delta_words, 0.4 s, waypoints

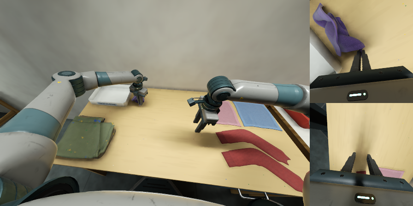R 225 495 276, -1 100 0, 10 0 100, 45. L -118 638 566, 0 100 1, 89 0 -46, 6. Base. Head 5 48. Camera 1473, 0 75 67, 100 0 0

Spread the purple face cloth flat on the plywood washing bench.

R near 1 tipaway 0 L right 24 up 74 near 19 tipnear 1 open 1 B500500500
